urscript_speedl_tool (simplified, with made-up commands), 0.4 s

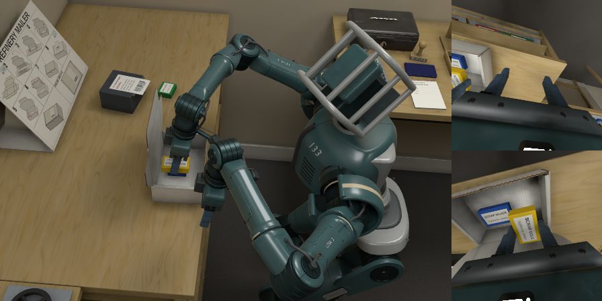R -103 1083 997, -21 98 1, -4 0 -100, 45. L -14 1043 807, -20 98 2, -5 1 -100, 70. Base. Camera 2050, 2 72 70, 100 -3 0

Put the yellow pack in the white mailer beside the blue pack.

right: speedl(in_tool([0.017, -0.001, 0.136, 0.00, 0.00, 0.00]), a=5)
right: rq_move(170)
left: speedl(in_tool([0.000, 0.000, 0.000, 0.00, 0.00, 0.00]), a=5)
left: rq_move(93)
set_base([0.000, 0.000, 0.000])
